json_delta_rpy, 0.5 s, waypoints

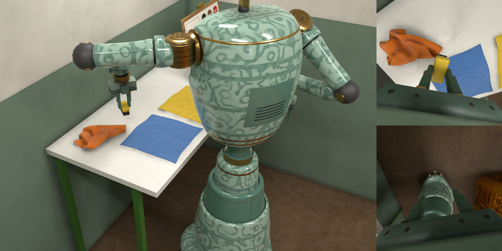R 106 -291 32, 0 0 -100, -77 -64 0, 64. L 368 359 140, 1 1 -100, -7 -100 -1, 31. Base. Camera -1103 778 1075, 74 -36 -57, -45 -90 0

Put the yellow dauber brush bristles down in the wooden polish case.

{"right": {"position": {"x": 0.0, "y": -0.2, "z": -0.2}}, "left": {"position": {"x": 3.6, "y": -194.9, "z": 19.2}, "rotation": {"roll": -0.2, "pitch": -0.1, "yaw": -35.3}, "grip": 0.00}, "base": {"forward": 0.1, "left": -0.1, "turn_left": 0.0}}
